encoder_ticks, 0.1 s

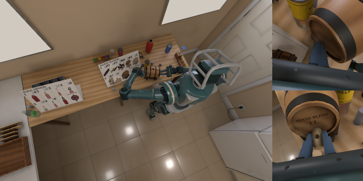R joints 22 38 -69 114 -149 28 2, 345 33 85, 34 79 -52, 92 -39 1, 23. L joints 60 66 -94 106 -82 32 -46, 417 206 88, 21 -58 -79, -95 -32 -1, 0. Torso joints 487. Base. Camera -90 590 1380, 25 -17 -95, -36 -93 7
2294,2475,1265,3350,353,2366,2073,23,2734,2801,978,3256,1110,2412,1519,0,487,0,0,2048

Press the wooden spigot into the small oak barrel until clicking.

2289,2483,1267,3354,352,2356,2071,0,2730,2807,989,3244,1142,2424,1482,0,487,0,0,2048
